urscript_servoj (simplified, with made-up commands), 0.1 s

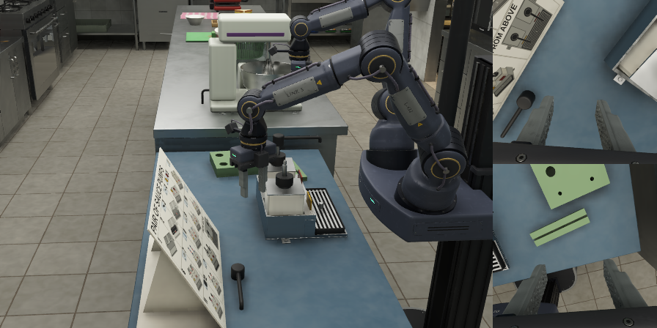R joints 4 -2 -8 108 -21 71 4, 341 -347 270, 0 0 -100, -17 -98 0, 61. L joints -10 39 -4 81 -21 66 -44, 537 187 180, -2 2 -100, -87 -50 0, 45. Torso joints 528. Base. Camera 668 1473 820, -8 -91 -40, -100 8 1
right: servoj([0.0708, -0.0419, -0.1452, 1.8886, -0.3679, 1.2368, 0.0691])
right: rq_move(114)
left: servoj([-0.1690, 0.6735, -0.0658, 1.4107, -0.3602, 1.1444, -0.7625])
left: rq_move(151)
set_torso([0.528])
set_base([0.000, 0.000, 0.0000])

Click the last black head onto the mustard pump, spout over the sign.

left: servoj([-0.0560, 0.6996, -0.0342, 1.3647, -0.3849, 1.1261, -1.0078])
set_base([0.000, 0.000, 0.0003])
